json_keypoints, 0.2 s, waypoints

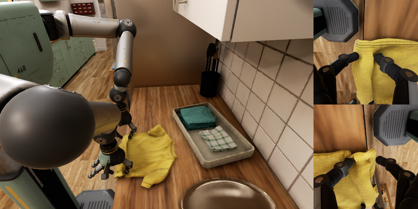R 353 -104 931, 0 9 -100, -100 2 0, 42, tips 0 -33 145, 23 103 129, 0 26 147, -23 102 129. L 356 97 931, -1 -8 -100, 100 -2 0, 27, tips 0 25 144, 23 -101 131, 0 -20 145, -23 -101 131. Base. Camera 524 -529 1524, 0 84 -55, 100 -3 -4
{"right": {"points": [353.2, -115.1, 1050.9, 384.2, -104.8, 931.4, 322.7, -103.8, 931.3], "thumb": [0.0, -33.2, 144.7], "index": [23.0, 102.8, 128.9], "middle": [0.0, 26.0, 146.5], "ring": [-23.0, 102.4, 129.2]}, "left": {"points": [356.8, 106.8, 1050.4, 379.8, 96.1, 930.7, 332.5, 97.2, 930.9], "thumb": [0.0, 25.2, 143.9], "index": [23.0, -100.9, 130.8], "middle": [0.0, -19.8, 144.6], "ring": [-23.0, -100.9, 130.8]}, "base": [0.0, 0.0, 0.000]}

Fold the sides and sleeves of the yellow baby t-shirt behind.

{"right": {"points": [351.4, -114.6, 1051.2, 380.8, -104.3, 931.7, 322.3, -103.4, 931.7], "thumb": [0.0, -29.2, 144.7], "index": [23.0, 102.8, 128.7], "middle": [0.0, 26.1, 146.5], "ring": [-23.0, 102.3, 129.0]}, "left": {"points": [354.3, 107.4, 1050.7, 376.2, 96.6, 931.1, 332.2, 97.7, 931.1], "thumb": [0.0, 27.2, 144.9], "index": [23.0, -102.9, 128.8], "middle": [0.0, -25.8, 146.6], "ring": [-23.0, -102.9, 128.8]}, "base": [0.6, 0.0, 0.000]}
